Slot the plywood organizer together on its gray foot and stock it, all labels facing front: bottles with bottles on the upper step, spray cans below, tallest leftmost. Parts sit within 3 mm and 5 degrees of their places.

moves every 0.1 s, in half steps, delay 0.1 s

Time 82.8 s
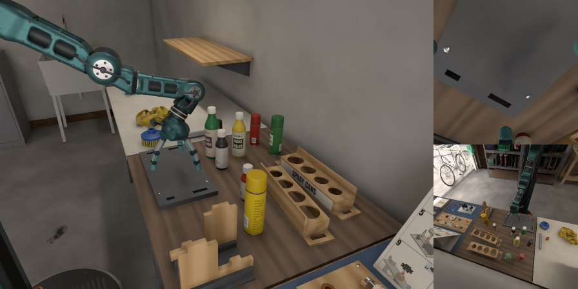C528 R465629463500600500588500548148t500416653i573542653m427542653e421547456

hold
R500494500e500494500
R500480500e500480500
R500468500e500468500
R500466500e500464500
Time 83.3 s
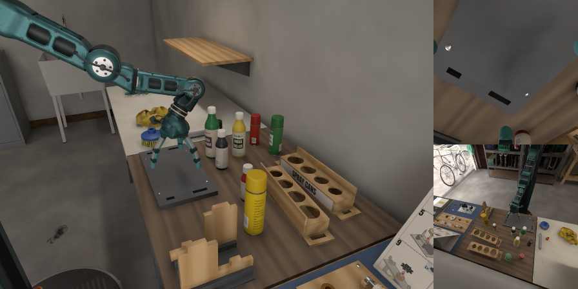C528 R465626463500600500588500548148t500416653i573542653m427542653e421545456

R498476500e500474500
Re500490500
R500500500
hold
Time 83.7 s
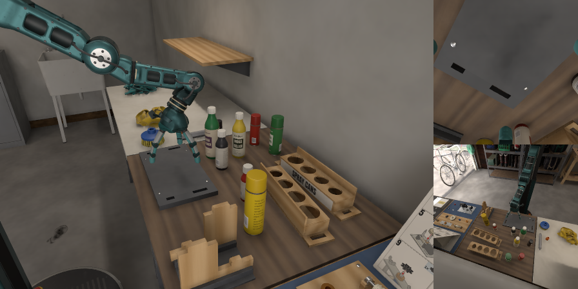C528 R465622463500600500588500548148t500416653i573542653m427542653e421540456

hold
hold
R514512486504490490500t500504500i496498500m504498500
R531524469508476480500t500510500i492495500m508495500
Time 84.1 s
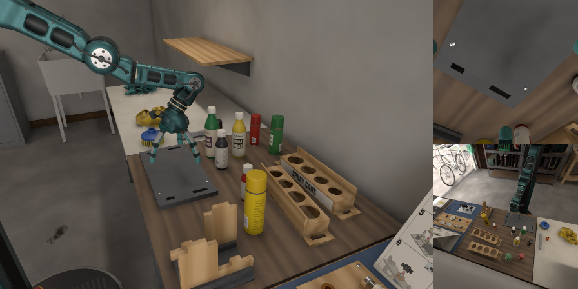C528 R466622463501600500587499549148t500416653i573542653m427542653e421540456

R545524443511456474500t500512500i490494500m510494500
R556514421509442468500t500510500i491495500m509495500
R550490403507438474500t500507500i491495500m509495500
R543462395502438482500t500505500i491495500m509495500
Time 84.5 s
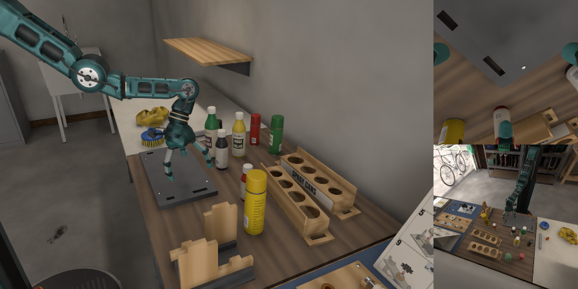C528 R476626450518598512563479575125t500429653i561535653m439535653e414550448

R537444395496442488500t500505500i491495500m509495500
R529438399492446490500t500506500i491495500m509495500
R531436399490446490500t500507500i490494500m510494500
R533440397486446488500t500508500i490494500m510494500
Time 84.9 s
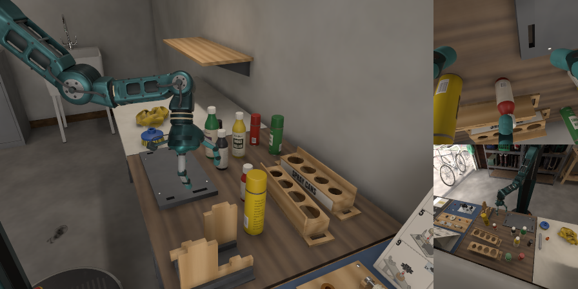C528 R484614427520596518523477595104t500436653i551529653m449529653e411554437

R539448395484446482500t500508500i490494500m510494500
R543456395485446476500t500508500i490494500m510494500
R543466397483450472500t500508500i496497500m504497500
R538480405483458472500t500508500i495497500m505497500
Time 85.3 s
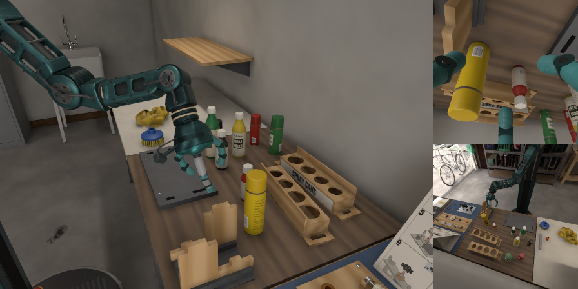C528 R493603404527595517480488597079t500446653i539522653m461522653e411554427

R530502431487472478500t500510500
R519518456492486484500t500502499i496497499m504497499
R508518482496494492500t500510498i485491496m515491496
R502508498t500504500i499500500m501500500
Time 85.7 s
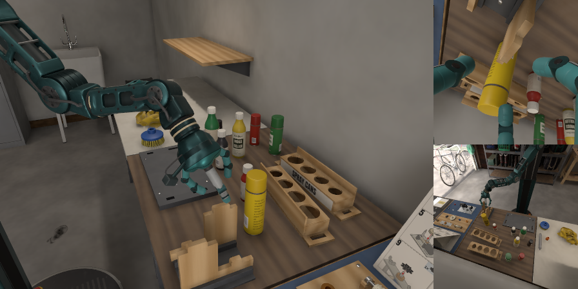C528 R499604390537592515461500592063t500455652i532519652m468519652e409553419

Rt500507500i494497499m506497499
Rt500500501i507504502m493504502
R500504500i505503501m495503501
R502528500t500499500
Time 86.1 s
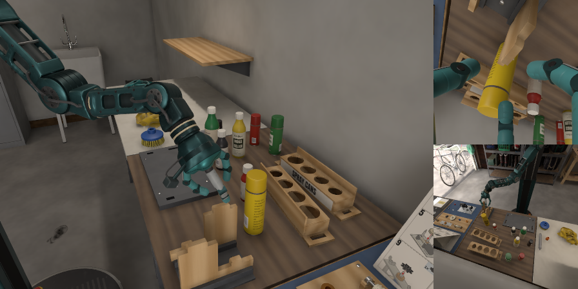C528 R499604390537591515461501592058t500460652i531518652m469518652e409553419

R504556500
R504576500
R504584498
R502572498
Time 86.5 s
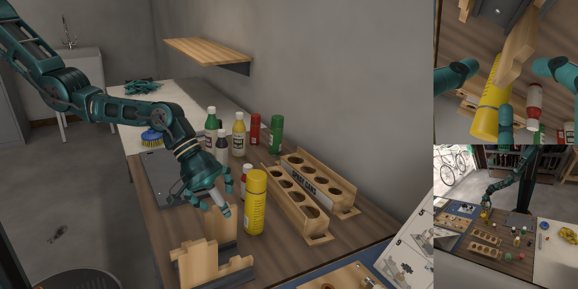C528 R500617390537592515461500592064t500460652i535520653m465520653e410552419

R500548500500500498500
R498524500
hold
hold
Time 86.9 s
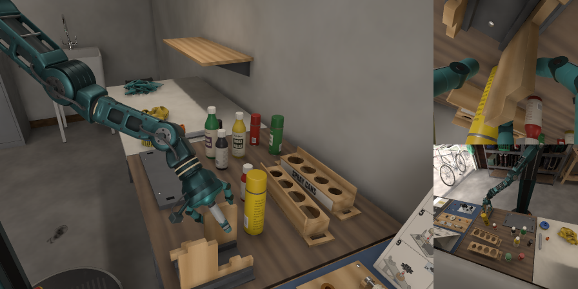C528 R500626390538591516461500592064t500460652i535520653m465520653e414547417

Rt500510500i491495500m509495500
Rt500508504i492495501m508495501
Rt500508503i492495501m508495501
Rt500510502i491495500m509495500
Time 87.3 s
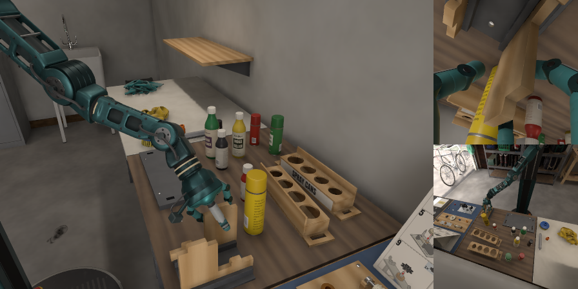C528 R500626390538591515461501592049t500467655i529516653m472516653e414547417

Rt500515499i493496499m507496499
Rt500515498
Rt500516496
Rt500517495
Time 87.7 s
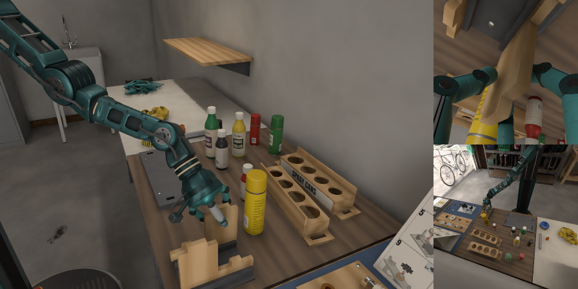C528 R500626390538591515461501592028t500483654i521512653m479512653e414547417

Rt500515495i499499500
Rt500517493i498499500m502499500
Rt500519491i496498499m503498499
Ri495497498m505497498
R502498502i493496498m506497498
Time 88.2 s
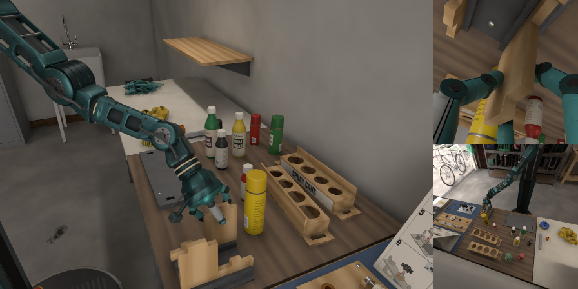C528 R500626390538591515461501592024t500490653i522513653m478513653e414547417

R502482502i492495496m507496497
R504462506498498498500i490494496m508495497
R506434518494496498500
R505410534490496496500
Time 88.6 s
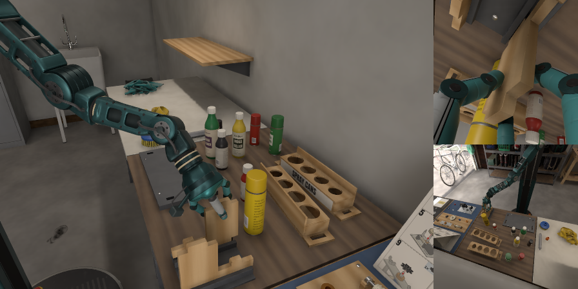C528 R501620391538591515461502592023t500489654i521512653m479512653e412550418

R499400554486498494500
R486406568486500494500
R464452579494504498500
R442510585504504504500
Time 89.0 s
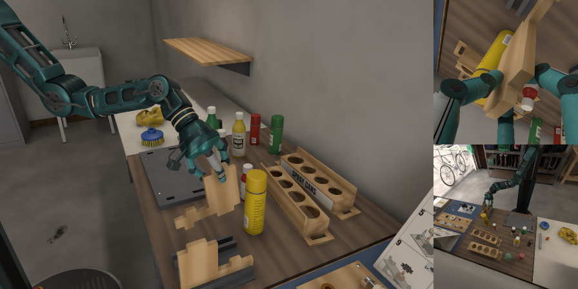C528 R499600403543590506460512591022t500489654i520511652m479512653e405558427

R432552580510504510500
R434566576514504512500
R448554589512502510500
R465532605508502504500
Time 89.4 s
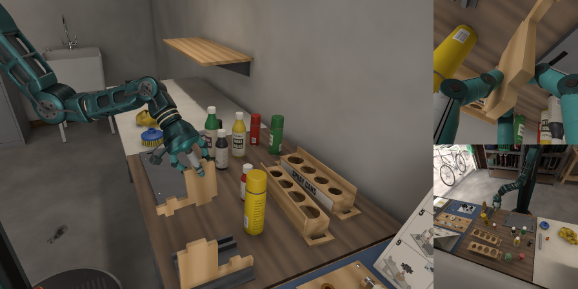C528 R485611420537592512463503593022t500489654i520511652m479512653e393567434

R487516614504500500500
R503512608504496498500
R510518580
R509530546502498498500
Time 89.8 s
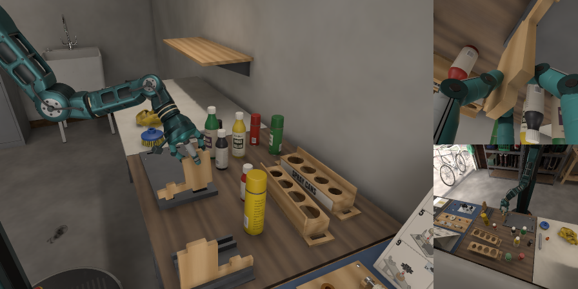C528 R483615444537592515462500592022t500489654i520511652m479512653e389568442

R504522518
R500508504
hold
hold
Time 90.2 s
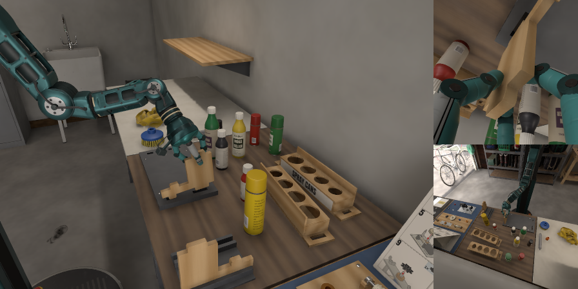C528 R484619448538591516462500592022t500489654i520511652m479512653e390568444

R502504502494502506500
R504510502488502512500
R504514502
R500516500
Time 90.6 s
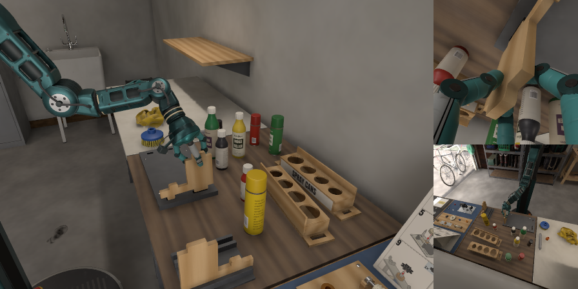C528 R484620448533594511462503593022t500489654i520511652m479512653e393566446

R498518500
R498518500
R500510500
R500504500
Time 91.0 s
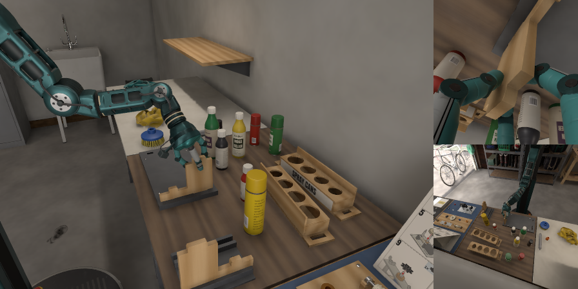C528 R484624448533594510462503593022t500489654i520511652m479512653e394566446

R500502500498500502500
hold
R498502498500500500500
hold
